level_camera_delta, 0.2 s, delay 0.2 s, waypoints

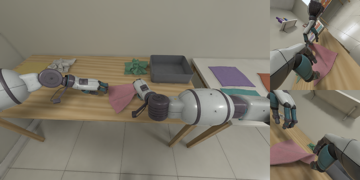R 22 484 411, -6 87 49, -32 -48 82, 34, tips 21 30 153, 30 85 154, 6 85 154. L -217 486 408, 17 91 37, -97 22 -11, 34, tips 21 -31 153, 30 -85 155, 6 -86 154. Base. Head 0 49. Camera 1396, 0 75 66, 100 0 0

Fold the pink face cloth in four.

R500500500500500500501t500498500i501500500m500501500 L500500500t500501500i500500500m500500500 B500500500 E497500
